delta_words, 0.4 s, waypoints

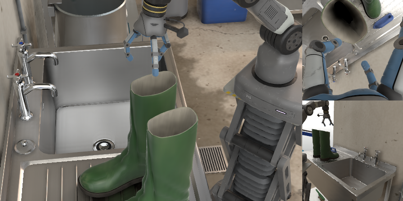R -16 768 1054, -18 98 -11, -95 -20 -26, 58, tips 0 -36 123, 96 0 109, 0 36 123, -95 0 110. Camera 1207, 0 66 75, 100 0 0

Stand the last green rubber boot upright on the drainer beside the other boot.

R right 24 up 24 away 14 tipaway 1 tipright 1 open 1t500500500i500500499m500501500r499500499
